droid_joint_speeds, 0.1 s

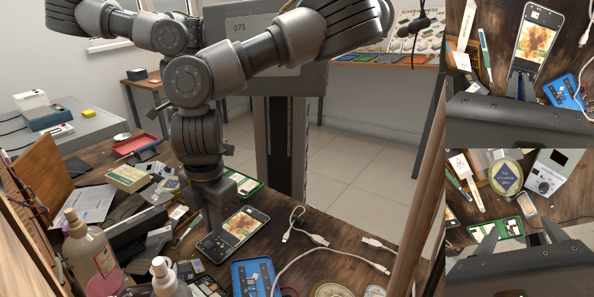R joints 108 19 -108 135 -70 4 48, 370 -140 92, 0 0 -100, -41 -91 0, 88. L joints 98 -5 -112 68 -72 15 143, 572 8 44, 0 0 -100, 35 94 0, 8. Torso joints 624. Base. Camera 912 215 425, -80 -39 -47, -38 92 -11

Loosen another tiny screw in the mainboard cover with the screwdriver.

[0.00, -0.01, 0.00, 0.00, 0.00, 0.00, 0.01, 0.20, 0.03, 0.02, 0.02, 0.03, -0.02, 0.02, 0.00, 1.00, 0.000, 0.000, 0.000, 0.00]
